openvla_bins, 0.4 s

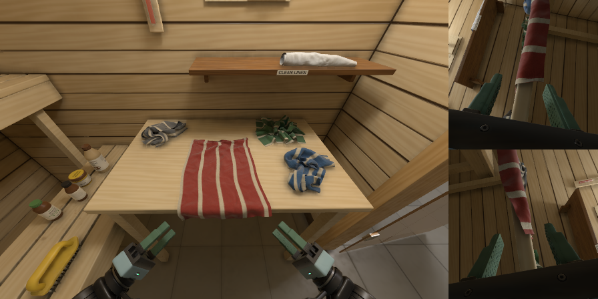R 165 240 442, -64 -55 54, -2 -70 -72, 60. L -167 240 439, 64 -55 53, 0 69 72, 60. Base. Head 0 42. Camera 1262, 0 -74 -67

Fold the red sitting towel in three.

126 130 128 131 128 128 140 129 130 128 132 127 127 139 128 128 128 128 128
